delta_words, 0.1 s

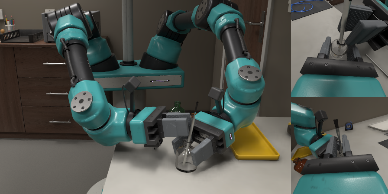R 81 260 578, 92 -16 -35, -35 -1 -94, 18. L 91 320 575, -74 31 -59, -63 0 78, 46. Camera 361, 0 33 95, 100 0 0

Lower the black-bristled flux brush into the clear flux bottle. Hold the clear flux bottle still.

R left 11 up 3 away 5 L right 0 open 23
